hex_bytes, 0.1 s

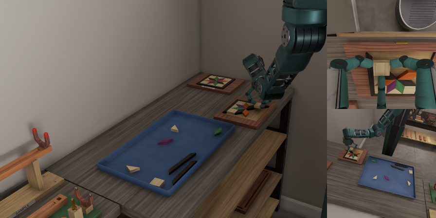R 430 757 1571, -1 100 1, -90 0 -44, 43, tips 0 -30 137, 26 15 137, -25 15 137. Base. Camera 791, -2 43 90, 100 5 0

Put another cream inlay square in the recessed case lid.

7F87F9814800800800CF6800800800800800800800800800800800800
